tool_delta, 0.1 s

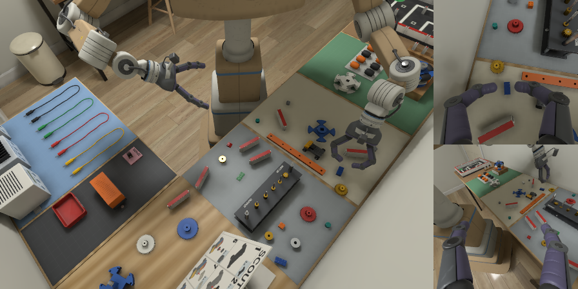R -92 626 596, 82 55 15, 8 16 -98, 126, tips 0 -74 146, 0 74 147. L 338 795 391, -28 85 -45, -85 0 53, 27, tips 0 22 130, 0 -22 130. Base. Camera 865, -7 85 52, 100 8 0

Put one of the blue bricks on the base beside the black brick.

R500499500500500500500 L494501506500500500499t500500500i500500500 B500500499
